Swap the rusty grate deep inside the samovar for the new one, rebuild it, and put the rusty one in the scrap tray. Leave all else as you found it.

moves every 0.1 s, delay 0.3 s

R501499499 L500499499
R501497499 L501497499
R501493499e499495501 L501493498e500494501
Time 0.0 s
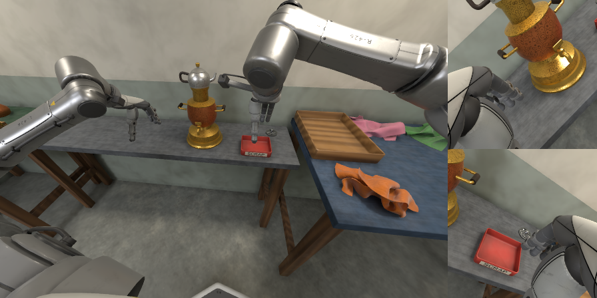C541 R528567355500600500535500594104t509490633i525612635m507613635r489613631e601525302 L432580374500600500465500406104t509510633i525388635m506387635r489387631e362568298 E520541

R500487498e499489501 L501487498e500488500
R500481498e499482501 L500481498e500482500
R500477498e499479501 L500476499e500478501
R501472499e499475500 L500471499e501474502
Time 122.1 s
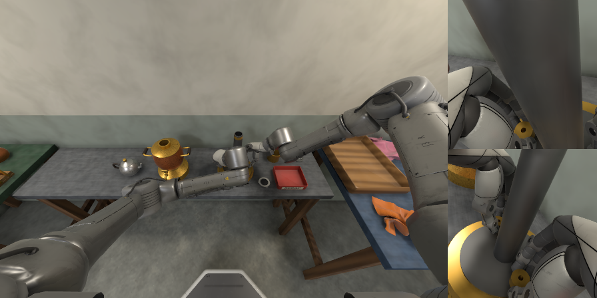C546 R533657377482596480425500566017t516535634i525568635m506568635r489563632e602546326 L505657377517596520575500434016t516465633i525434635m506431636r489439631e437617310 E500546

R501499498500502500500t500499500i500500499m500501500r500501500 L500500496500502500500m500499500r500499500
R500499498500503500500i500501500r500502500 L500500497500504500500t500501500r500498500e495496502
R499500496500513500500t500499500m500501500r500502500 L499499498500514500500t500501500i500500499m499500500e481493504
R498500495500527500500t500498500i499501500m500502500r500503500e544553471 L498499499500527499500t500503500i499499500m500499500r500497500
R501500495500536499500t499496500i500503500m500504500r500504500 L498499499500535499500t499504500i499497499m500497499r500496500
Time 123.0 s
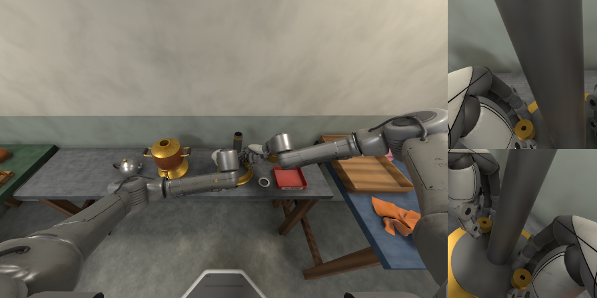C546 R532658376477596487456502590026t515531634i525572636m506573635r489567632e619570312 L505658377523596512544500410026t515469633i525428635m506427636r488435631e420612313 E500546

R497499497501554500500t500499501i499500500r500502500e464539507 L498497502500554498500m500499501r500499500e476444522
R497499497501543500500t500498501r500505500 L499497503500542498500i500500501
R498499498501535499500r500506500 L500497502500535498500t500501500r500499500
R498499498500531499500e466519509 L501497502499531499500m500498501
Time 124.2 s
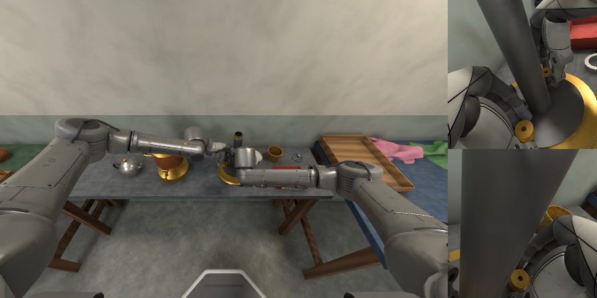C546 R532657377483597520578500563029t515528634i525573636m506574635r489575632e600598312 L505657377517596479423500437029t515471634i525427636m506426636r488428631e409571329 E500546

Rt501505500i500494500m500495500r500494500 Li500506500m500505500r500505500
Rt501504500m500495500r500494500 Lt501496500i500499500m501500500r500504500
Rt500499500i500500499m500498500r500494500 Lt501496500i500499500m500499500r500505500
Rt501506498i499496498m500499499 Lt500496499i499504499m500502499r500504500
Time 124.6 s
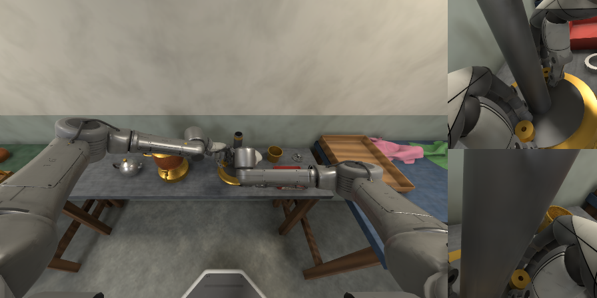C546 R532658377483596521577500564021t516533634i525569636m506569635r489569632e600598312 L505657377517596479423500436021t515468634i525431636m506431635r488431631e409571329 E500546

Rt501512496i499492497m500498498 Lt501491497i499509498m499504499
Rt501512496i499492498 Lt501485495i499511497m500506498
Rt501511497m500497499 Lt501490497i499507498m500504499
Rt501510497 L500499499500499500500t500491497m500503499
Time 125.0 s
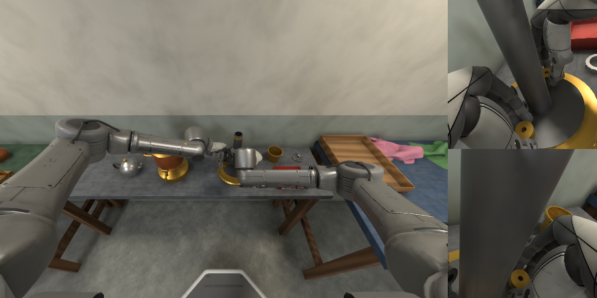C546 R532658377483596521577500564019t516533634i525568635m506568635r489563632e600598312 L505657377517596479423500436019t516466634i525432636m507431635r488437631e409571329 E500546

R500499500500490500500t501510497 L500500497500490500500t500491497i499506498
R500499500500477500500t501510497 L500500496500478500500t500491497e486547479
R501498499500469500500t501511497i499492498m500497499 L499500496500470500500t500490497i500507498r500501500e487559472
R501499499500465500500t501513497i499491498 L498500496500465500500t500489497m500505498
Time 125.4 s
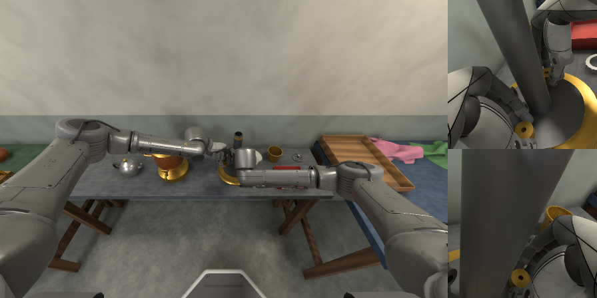C546 R532658377483596521577500564018t516534634i525568635m507568635r489563632e600598312 L505657377517596480424500435018t516466634i525433636m506432635r489437631e409571329 E500546

R501499500500455500500t501514496i499490497m500496498e534468493 L499500495500455501500t500488497i499508498m500507498
R501499501499445501500t501515496 L500500495501445501500t500488497
R501500501499439501500t501514496e523451504 L501500496501439500500t500490497i498509497m500509497e544552483
R501499501499440501500t501514496 L502500496501440500500t500490497i498510497e556541490
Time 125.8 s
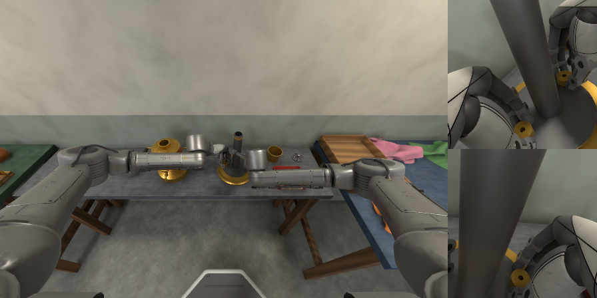C546 R532658377477597511541499591017t516535634i525568636m507568635r489563632e614588309 L505657377524596488459499409016t516464633i526434635m507430636r489438631e405596317 E500546

R500499501500449501500t501514496i498489497 L501500497501449500500t500490497e556529495
R498499501500458501500t500513496m500495499 L501499497500458501500t500489497m499508497
R497499501500464501500t501513496 L500499497500463501500t500489496i499509497
R499498502500475500500t500513496 L500500497500473501500t500488496i499508497
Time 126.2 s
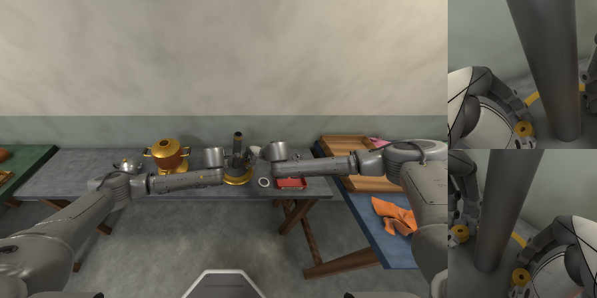C546 R532658377477597489460501592017t516536634i526568636m506568635r489563632e617566314 L505657377525596510539500408016t516464633i525434636m507430636r489438631e423614312 E500546

R500497501500489499500t501514496i499491497 L500499497500487501500t500488496
Rt501515496 Lt500488496
Rt501514496 L500499497t500488497
Rt500513496 Lt500490497m500507498
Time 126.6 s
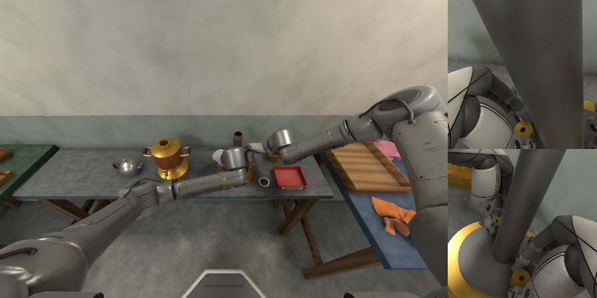C546 R532658377482596481425499566017t516535634i525567636m506567635r489563632e603547325 L505657377518596520575500434016t516464633i526434635m506431635r489438631e438618310 E500546

Rt500505499i499496499m500498500 Lt500496499i499504499m500503499
R500498499500501500500t500499500i499500500m500499500 L500499497500501500500t500501500i500501500m500501500
R501498499500502500500i500501500m500501500r500501500 L500500497500502500500i500499500m500499500r500499500
R500499499500503500500t500499500 L500500497500503500500t500501500e496496503
R499501497500513500500t500499500i500500499m500501500r500502500 L500500498500513500500t500501500i500499500m500499500r500498500
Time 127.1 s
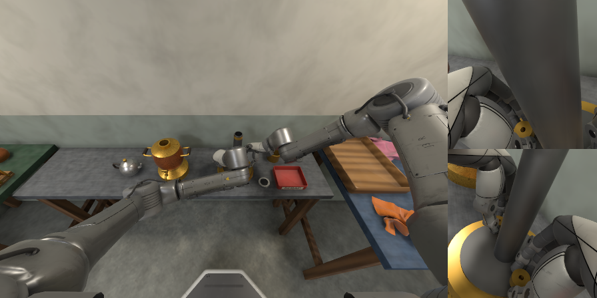C546 R533658377483596480425500566018t516534634i526568636m506568636r489563632e603547325 L505657377518596520575500434017t516465633i526433636m507430636r489438631e438618310 E500546

R498501495499526500500t500498500i500501500m500502500r500503500e541549473 L499499499499526500500t500502500i500499500m500499500r500497500
R501500495500535500500t499495500i500506500m500505500r500507500e543561465 L498499499499535500500t499504500i500497499m500496499r500495500
R500500497501542500500i500505500m500505500r500509500e528565467 L497499500500543500500i499497499m500497499
R499499497501552500500m500504500r500508500 L496499501500552499500
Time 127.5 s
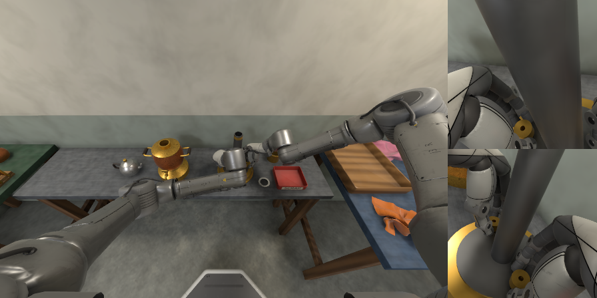C546 R532658376479596483438501579022t516532634i526570636m506570636r489565632e612557319 L506657377521596517562500422021t516466633i526430636m507428636r488436631e431616311 E500546

R498499497501559500500i499500500m500503500 L496498501499558499500e447459510
R497499497501561500500e474552497 L497499501499561499500t500502500i500498500m500501500r500496500e458448518
R497499498501555500500m500499500 L498498503499555498500i500499500r500493500
R497499498501545500500m500498500 L498497503499544498500r500494500
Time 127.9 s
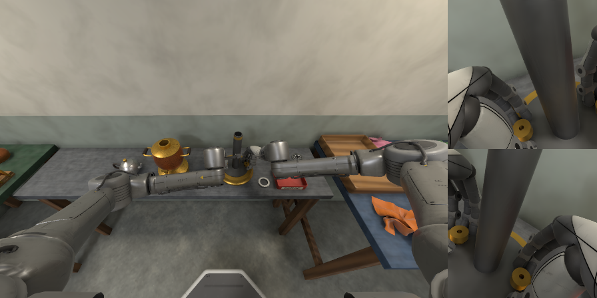C546 R532658377474597500502501600032t515528634i525574636m506576635r489574632e619582308 L505658377525597499498500400027t515469633i525428635m507425635r488432631e410605314 E500546

R498499498501537499500e465524509 L500497502500536498500m500500501
R498499498501533499500 L500497502500532499500
R499499498501522499500 L500497503500521499500e518454523
R499499499500510499500 L500497502500509500500
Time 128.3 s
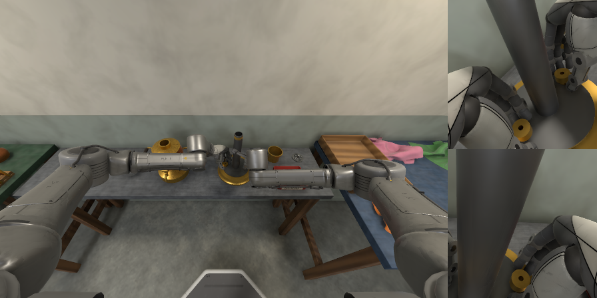C546 R532658377478596515559501581031t515527634i525574636m506575635r489574632e609593310 L505658377520597484441499419029t515471633i525426635m507426635r488426631e405588321 E500546

L500498500500502500500t500501501
hold
hold
Rt500502500i500497500m500499500r500498500 L500499498t500499500m500502500
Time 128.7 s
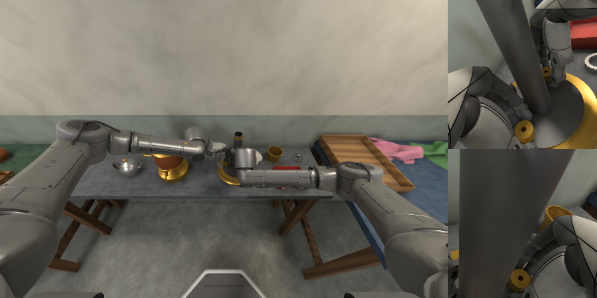C546 R532658377483596521577500563031t515527634i525574636m506574635r489574632e600599312 L505657377517596479422500437029t515471634i525426635m507426636r488426631e409571329 E500546

Rt501505500i500494500m500495500r500494500 L500499498500499500500t501496500i500503500m500505500r500504500
Rt501505500i500493500 Lt501495500i500504500m500505500
R499499498t501505500i500493500m500495500r500494500 Lt501495500m500506500r500505500
Rt501505500i500493499m500495500r500494499 Lt501496500i500504500m500501500r500504500
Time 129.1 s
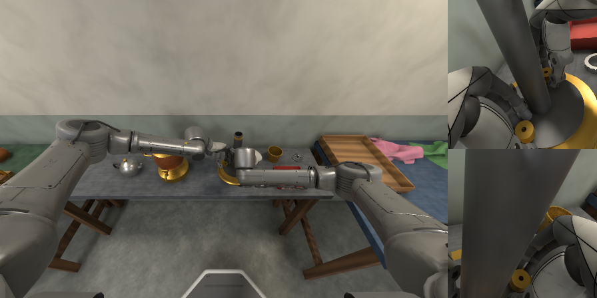C546 R532658377484596521577500563027t515529634i525571636m506573635r489572632e600599312 L505657377517596479423500437027t515471634i525427635m507428636r488426631e409572329 E500546

Ri500498499m500495500r500494500 Lt501496500i500504500r500504500
R500499499500499501500t500503499i499494498m500499499r500494500 Lt500501500i500504500r500505500
Rt501509497i499491497m500498498 Lt500498499i499500500m500502499r500505500
Rt501515495i498488496m500496497 Lt501492498i499502499m500504499r500503500
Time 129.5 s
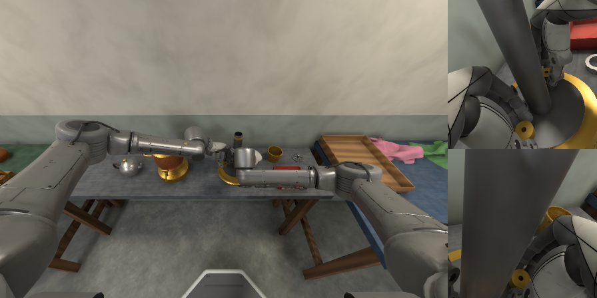C546 R532658377484596521578500563019t516533635i525568636m506568636r489564631e599599312 L505657377517596479423500436020t516467635i525432635m507430636r488432631e408572329 E500546

R499499499500498500500t501513496i499489497m500496499 L500499498500498500500t501486496i499506498m500505498
R500499499501487499500t501512496 L499500496500487500500t502483495i499508497m500506498
R500499499501475500500t501512496e524483497 L499500495500475500500t501485495
R500499499500468500500t501512497 L499499495500468500500t501486496m499507498
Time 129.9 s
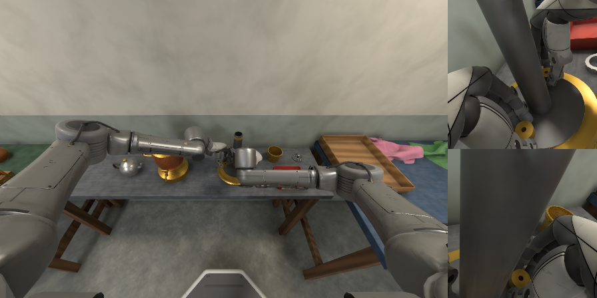C546 R532658377483596520576500564017t516534634i525567636m507568635r489561632e600599312 L505657377517596480424500436018t516466634i525432635m507431636r489437631e408572329 E500546

R501499499499461500500t501514496i498489496m500496498 L500500495500461500500t501488496i499508498m499509497
R501499500500451500500t501514496e536467492 L500500495500451500500t500488497
R501499500500443501500t501514496i498488496m500495498 L501499495501442500500t500488497
R501500500499439501500t501514496e518448507 L502500496501438500500t500489497e549549486
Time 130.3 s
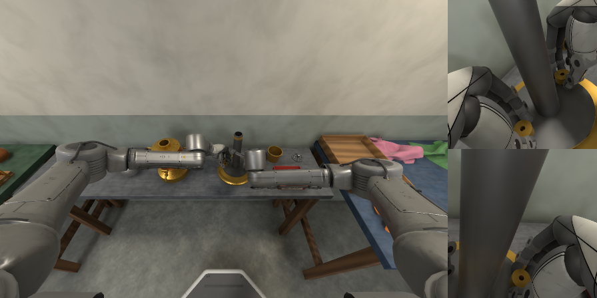C546 R532658377477597511543500590017t516534634i526567636m507568635r489561632e611591309 L505657377524596488457499410016t516463633i525432635m506430636r489437631e404591320 E500546

R500499501499443501500t501514496 L502499496501442500500t500488496e557536493
R500499501499452501500t501513496 L501499497500452501500t500488496e555525496
R498499501499461501500t501513496 L501499497500460501500t500488496
R499498502500467500500t501513496i498490497 L500499497500465501500t500487496m500508497
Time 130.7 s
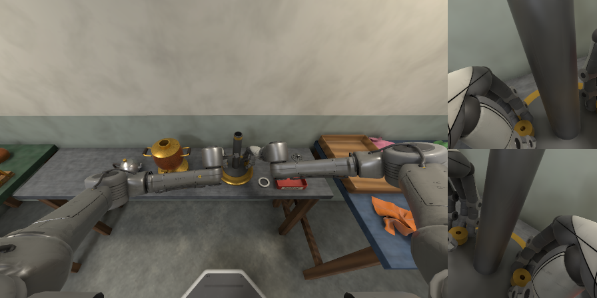C546 R532658377476597490463500593016t516536634i526566636m507569635r489561632e619571312 L505657377526596510536500407016t516464634i525432635m506430636r489437631e419611313 E500546

R500497502501479500500t501513496 L500499497500478501500t500487496e530505500
Rt501514496 L499499498500491501500t500487496
Rt501514495i498491497 L499499498t500487496
Rt501514496 Lt500487496
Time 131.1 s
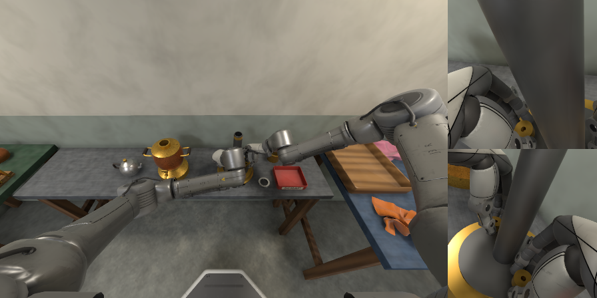C546 R532658377482596481425499567016t516535634i526565636m507568635r489560632e604548325 L505657377518596520574500433016t516464634i525432635m507430636r489437631e436617311 E500546

Rt501510497i498493498m500496499 Lt500490497i499506498m500506498
R501498500t500503499i500498499m500499499 L500499497t500497499i500502499m500502499
R502498500500502499500t500499500i501500500m500501500 L500499497500501500500t500501500i500499500m500499500
Ri500501500r500501500 L500499497500502500500r500499500
R500499499500505500500t500499500r500502500 L500499498499505500500t500501500r500498500
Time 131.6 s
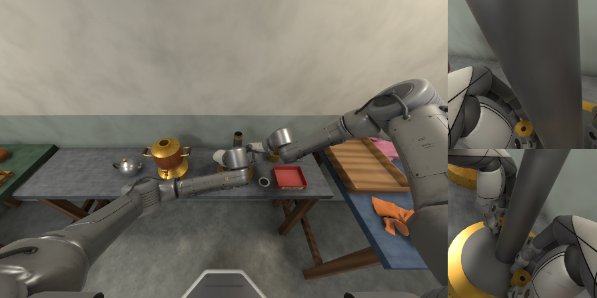C546 R532658377482596480425499566017t516535634i526566636m507569635r489560632e603547325 L505657377517596520576500434017t516464634i526432635m507430636r489437631e437616311 E500546

R498501497499517500500t500499500i499500499m500501500r500502500 L499500499499517500500t500501500i499500500m500500499
R498501495499530500500t500497500i500502499m500503500r500504500e544556469 L498500499500530500500t499503500i500498500m500498500r500496500e462489504
R501499496500537500500t499494500i500507500m500506500r500507500e540565464 L498499499500537500500t499507500i500495499m500495499r500493500
R501499498501546500500t499495500r500510500e524567467 L497499500500545499500i500495499r500491500
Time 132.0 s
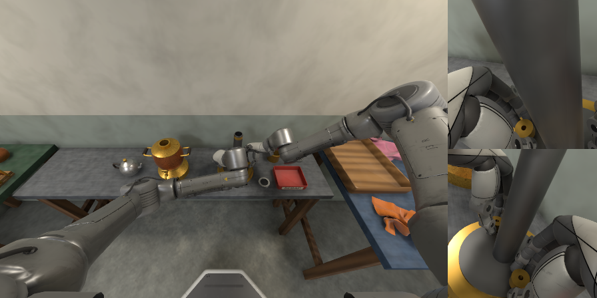C546 R532658377480596482432500573020t516533634i526567636m507570635r489562632e609552322 L506657377519596518568500427020t516465634i525430636m507428636r488435631e434616311 E500546

R500499498501555500500i499504500m499503499r500509500 L497499501499554499500m500499499
R498499498501560500500m500501500e487559487 L496499501499560499500i499500500m500502500e450457511
R497498498501561500500m500499500 L497498502499561499500e463445519
R497498498502553500500m500498500 L497497503500552498500i500502501
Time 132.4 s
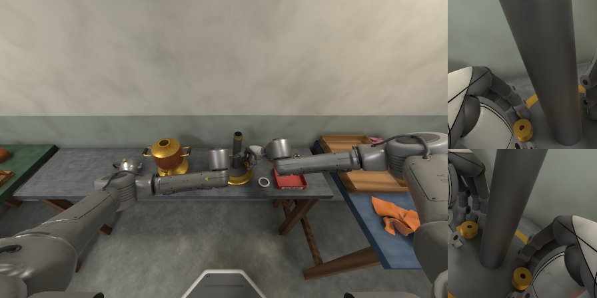C546 R532658376474596495487501599032t515528634i526574636m507576635r489572632e620578309 L505658377525597503513500401032t515472634i525424635m507424635r488426631e413607314 E500546

R498499498502542499500m500498500e464529508 L499497503500541498500
R499499499501535499500 L501497501499534498500
R499498500500531499500m500499500 L501497502499530499500
R499499499500520499500 L499497503500518499500e517458520
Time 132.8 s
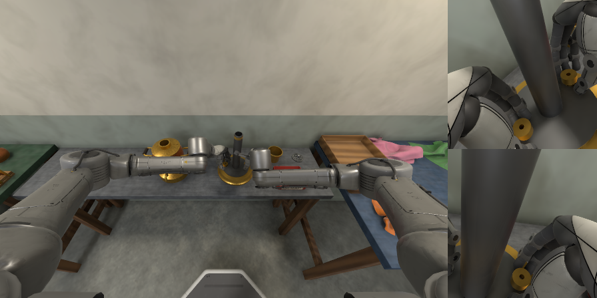C546 R532658376477596515556500583031t515527634i525574636m507575635r489574632e609594310 L505658377521597485443500418030t515472634i525426636m507426635r488425631e404586322 E500546

R499498499501509500500
L500498499500501500500
hold
hold
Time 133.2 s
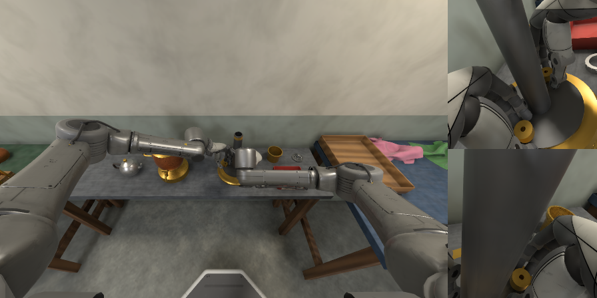C546 R532658376483596520577500564031t515527634i525574636m507574635r489574632e600600311 L505658377517596479423500436030t515472634i525426636m507426635r488426631e409570329 E500546

R501499500500500499500t500501500i500498500m500499500r500498500 Lt500499500i500503500m500502500r500501500
R502499500500499499500t501504500i500495500m500495500r500494500 L500499498500499500500t501496500i500506500m500505500r500504500
R501499500i500495500 L500499498i500506500
Rt501504500i500494500m500495500r500494500 Lt501496500i500506500m500505500r500504500
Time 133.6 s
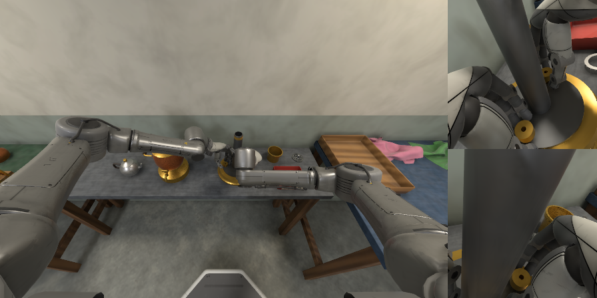C546 R532658377483596521578500563031t515527634i525574636m507574635r489574632e600600311 L505657377517596479423500437029t515472634i525427636m507426635r488426631e409570330 E500546

Rt500503500i500494500m500495500r500494500 Lt501497501i500502500m499500500r500504500
R500499499t500503500i500494500m500498500r500494500 Lt500497500r500504500
Rt500500501i500499500m500501500r500494500 Lt501496500r500504500
Rt500505499i499497499m500498499r500497500 Lt500497499i499506499m500503500r500506500
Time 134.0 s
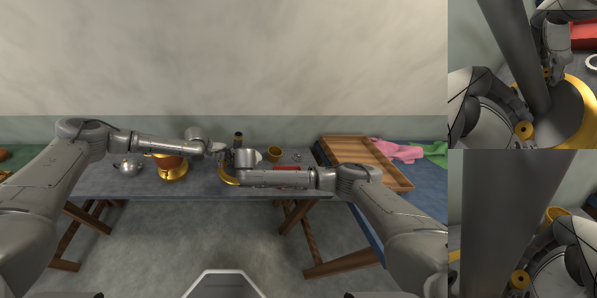C546 R532658377484596521577499564020t515532634i525567636m507569635r489566632e600600311 L505657377517596479423500436020t516468634i525432636m507430636r489431631e409571329 E500546

Rt501509497i499494497m500496498 Lt500492498i499509498m500505499
R500499499500498500500t500506498i499495498m500497499 L500500498500498500500t501490497i498510497r500504500
R500499499500487500500t500506498i499495498m500497499e512489500 L500500496500488500500t501489497m500504498e491528489
R501499499500476500500t500508498i499494498m500497499 L499500495500476500500t501487496i498510497m500504498e484552476
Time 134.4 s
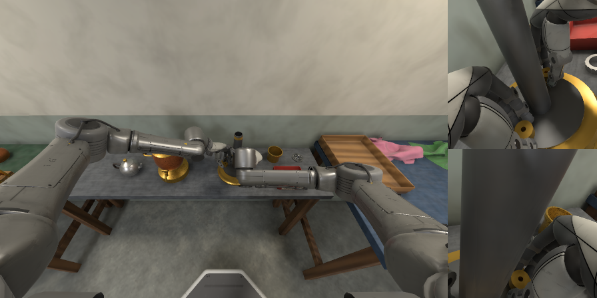C546 R532658377484596521577499564019t516533634i525566636m507569635r489561632e600600311 L505657377517596479423500436019t516466634i525432636m506430636r489436631e409571329 E500546

R501498498500469500500t500510497i499493498m500496499 L498500496500469500500t501487496i499510497m500505498e489559472
R501499499499463500500t501512497i499492498 L498500496500463500500t500488496m500507498e499556473
R502499500499452500500t501513496i499491497m500495498 L499500496501452501500t500489496i499511496m500508497e513557475
R502499500499443501500t500512496 L500500495501443501500t500490496e530557478
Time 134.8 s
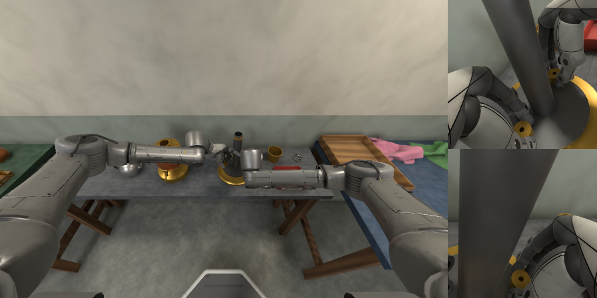C546 R532658377479597515557499582018t516534634i525566635m507568635r489561632e608594310 L505657377522596484443499418016t516463633i525434636m506430636r489439631e404586322 E500546

R502499500499438501500t500512496 L501500496501438500500t500490497e547551484
R501499500499442501500t500511497i498491497 L501499496501442500500t500490497e556539490
R501498501499453501500t500511497m499493498 L500499496501452500500t500489497e553526495
R499499501499462502500t500510497 L500499496500461501500t500489497i498510497
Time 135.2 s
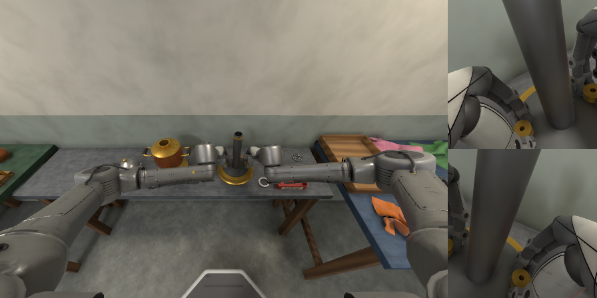C546 R532658377475597496485501599016t516535633i526566635m507569635r489561632e619578309 L505657377527596503514499401015t516463633i526434636m506430636r489439631e413608313 E500546

R498499501500467501500t500511497 L500499497500466501500t500489497
R500497502501476500500t500511497m500495499 L499499497500475501500t500489497
R502497501500488499500t500512497 L499499497500487501500t500489497
Rt500513496 Lt500489496
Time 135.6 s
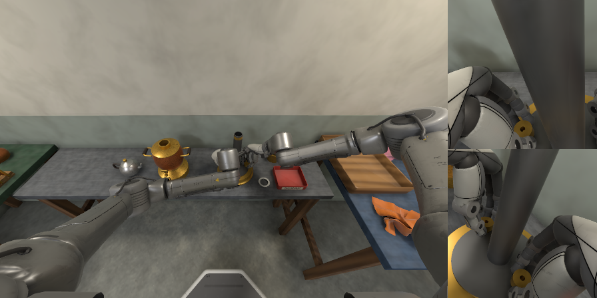C546 R532658377480596482432500573016t516534633i525565635m506567635r489561632e608553322 L505657377520596518567500426015t516464634i526434636m506430636r489439631e433617310 E500546

Rt500512496 Lt500488496
R501498500t500511497 Lt500489497i498509497
R501498500t500505499i499496499m500497499 Lt500495499i499504499m500503499
R502498499t500499500i500499500m500499500 L500499496500501500500t500501500i500501500m500501500
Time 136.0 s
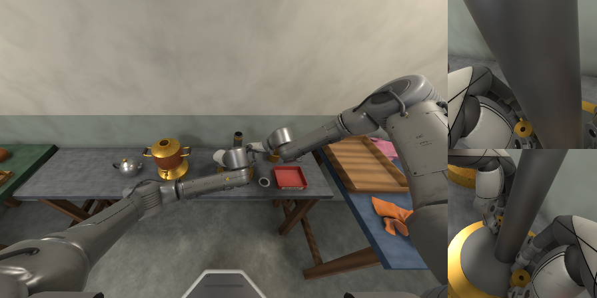C546 R532658377483596479425500566017t516535633i525566635m506568636r489561632e601546326 L505657377517596520575500434015t516464633i526434636m506430635r489439631e438618310 E500546

R502498499500502500500i500501500m500501500r500501500 L500499496500502500500i500499500m500499500r500499500
R501499499500503500500t500499500 L500499497499503500500t500501500
R499500497500511500500t500499500i499500499m500500499r500502500 L499499498499511500500t500501500i499500499m500499499r500498500e486495503
R499500496500523499500t500498500i499500499m500501499r500502500e543549474 L499499498500523500500t500502500i499500499r500497500
R501499496500532499500t499495500i500505500m500505500r500506500e547561465 L498499499500531500500t499505500i499496499m500495499r500494500
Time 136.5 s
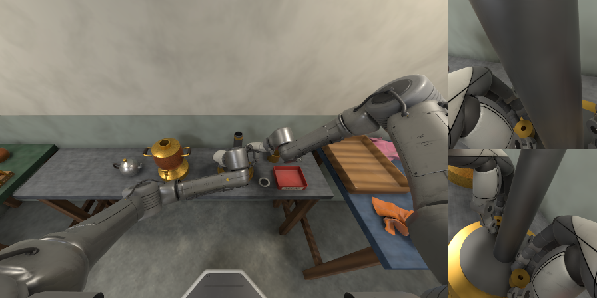C546 R533658377482596480426500567020t516533633i526569636m506570636r489562632e602546326 L506657377518596520574500433019t516465634i527431636m507428636r489438631e437618310 E500546

R502499497501537500500t499496500i500506500m500504500r500508500e534562466 L498499499500536499500t499506500i499494499m500496500r500491500
R500499498502546500500i500505500r500510500 L497499500499546499500i499495499r500491500
R499499498502556500500t500499501 L496500501499556499500i499498500m500501501e446463509
R498499498502561500500i500501500m500499500 L496499502500560499500i500501500m500502500r500497500e452451516
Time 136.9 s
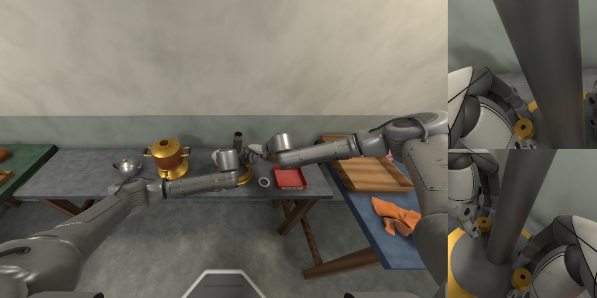C546 R532658376477596487457502590028t515529634i525573636m506574636r489567632e618567314 L505657377523597512543501410028t515470634i526427635m507424635r488432631e423613312 E500546

R497498498502559500500t500499500i500499500 L497498502500558499500
R497499498501549500500 L498497503499549498500i500501500m500501500
R498499498501539500500e463528508 L500497503499539498500
R499499499501534499500 L501497502499534499500
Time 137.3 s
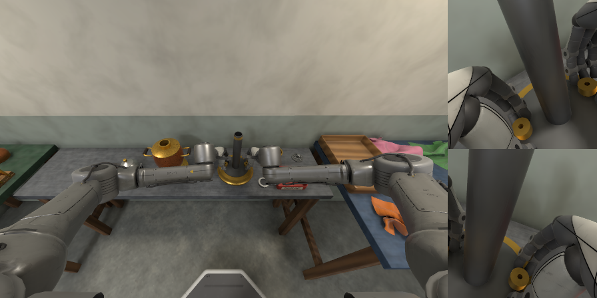C546 R533658377475597508534501594031t515528634i525575635m506574635r489574632e614590308 L505658377523597491465500406030t515472634i525426635m506426635r488426631e405596318 E500546

R498498498501528499500 L501497502500526499500
R499499498500516499500 L500497502500514499500
hold
hold
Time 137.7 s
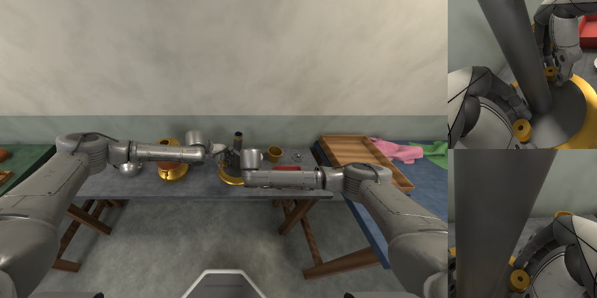C546 R532658377482596520575500567030t515527634i525574635m506574635r489574632e601600310 L505658377517597480425500434030t515472634i525426635m506427635r488426631e407575328 E500546

hold
hold
R499499500i500499500m500498500r500498500 L500498499i500501500m500501500r500501500
R499499500501499500500t501504501i500495500m500495500r500494500 L500498499501499500500t500497500i500504500m500505500r500504500
Rm500495500 L500498499
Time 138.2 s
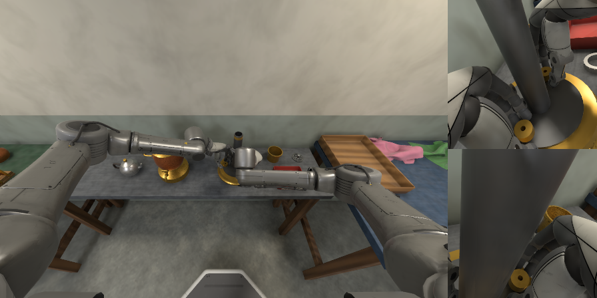C546 R532658377484597520578500563030t515527634i525574635m506574635r489574632e599601311 L505658377517596479422500437030t515472634i525426635m506427635r488426631e409572329 E500546

Rt501504500i500495500m500495500r500494500 Lt500497501i500504500m500505500r500504500
Rt501505500i500495500m500495500r500494500 Lt500497501i500504500m500500499r500504500
Rt501505500i500495500m500500499r500494500 Lt500497500i500504500m500499499r500504500
Rt500502500i500495500r500494500 Lt501495500i500505500m500499500r500504500
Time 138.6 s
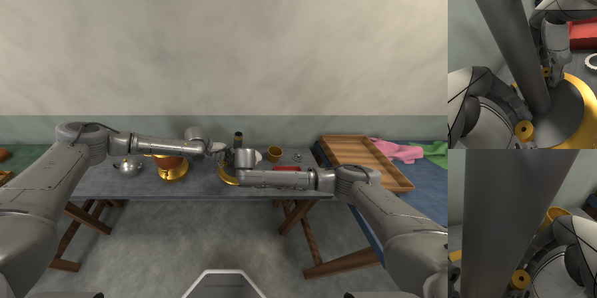C546 R532658377484596521577499564022t515531635i525569635m506569636r489568632e599601311 L505657377517597480423500436023t515469634i525430635m506430636r489430631e408573328 E500546

Rt500504499i499498499m500497499r500497499 Lt501494500i500499500r500504500
Rt501509497i499495498m500494499 Lt500497499i499502499r500502500
R499499499500498501500t501509497i499496498 L500499498500498500500t501492497i499505498m500502499
R500499499500487501500t501509497i499494498e513489500 L500500497500487500500t501488496i499509498m500503499
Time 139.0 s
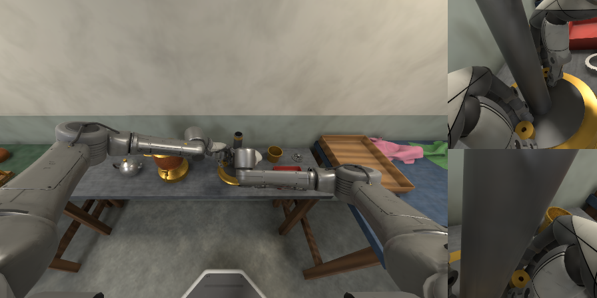C546 R532658377484596521577499564019t516533635i525566636m506569635r489561632e599601311 L505657377517597480423500436020t516467635i525432636m507429635r489435631e408573328 E500546

R501499499500475500500t500510497 L500500496500475500500t501487496m500503498
R501498499500468500500t501511497i499493498m500494498 L499499496500468500500t501487496i499508498m500503499
R501499499500461500500t501513496i499492498e533475493 L499500496500462500500t500488496i499508497m500505498
R501499500500450500500t501514496i499492497m500493498 L500500496500451500500t500489496i498509497
